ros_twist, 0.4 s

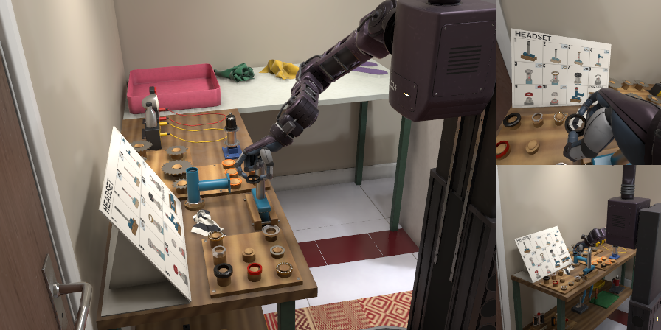R 426 -113 975, 25 43 -87, 86 -51 -1, 20, tips 14 16 91, 14 60 92, 6 37 53, -8 35 48, -18 35 43. Base. Camera 611 913 1557, -15 -88 -46, -98 19 -4

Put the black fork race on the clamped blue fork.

twist: {linear: {x: -0.069, y: -0.191, z: 0.087}, angular: {x: -0.02, y: -0.02, z: 0.00}}
gripper: {position: 0.005}
thumb: {thumb_x: 0.000, thumb_y: 0.000, thumb_z: 0.000}
index: {index_x: 0.000, index_y: 0.000, index_z: 0.000}
middle: {middle_x: 0.000, middle_y: 0.000, middle_z: 0.000}
ring: {ring_x: -0.002, ring_y: 0.002, ring_z: -0.002}
little: {little_x: 0.000, little_y: 0.000, little_z: 0.000}
cmd_vel: {linear: {x: 0.000, y: 0.000}, angular: {z: 0.000}}
